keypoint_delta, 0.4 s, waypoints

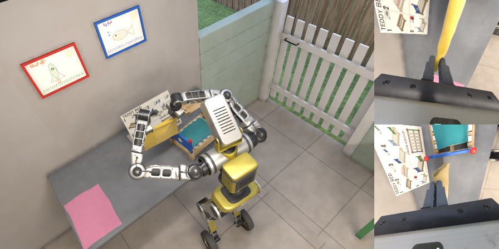R -170 1174 1115, -19 94 29, 69 33 -64, 2. L -337 1175 1005, -18 94 29, 51 34 -79, 11. Base. Camera 1606, -6 75 66, 100 7 0

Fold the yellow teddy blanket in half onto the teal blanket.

R500500501498499502504502496 L500500501497498503502501496 B505500566
